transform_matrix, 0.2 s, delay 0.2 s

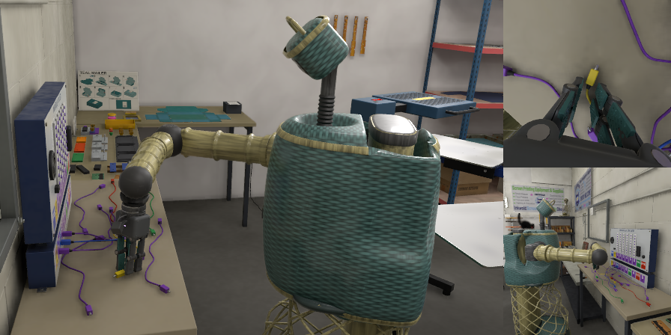R 534 199 25, 6 9 -99, 88 -47 1, 24. Base. Camera 46 1353 694, 14 -95 -30, -99 -16 5
matrix: 0.466 0.883 0.057 0.534 0.878 -0.469 0.095 0.199 0.110 0.006 -0.994 0.025; gripper: 0.024
base: 0.000 0.000 0.000

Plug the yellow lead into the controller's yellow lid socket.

matrix: 0.466 0.883 0.054 0.534 0.878 -0.469 0.096 0.199 0.111 0.003 -0.994 0.024; gripper: 0.000
